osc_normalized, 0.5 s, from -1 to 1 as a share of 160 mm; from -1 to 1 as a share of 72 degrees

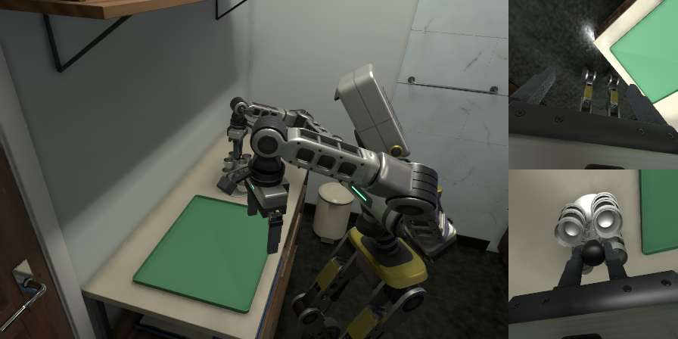R 326 -540 177, 0 0 -100, 61 80 0, 33. L 495 176 402, 0 0 -100, 0 -100 0, 110. Base. Camera 706 674 869, -30 -80 -52, -94 33 5

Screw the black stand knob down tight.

[0.002, 0.003, -0.043, -0.001, -0.001, -0.189, 0.58, 0.000, 0.000, 0.000, 0.000, 0.000, 0.000, -1.00, 0.000, 0.000, 0.000]
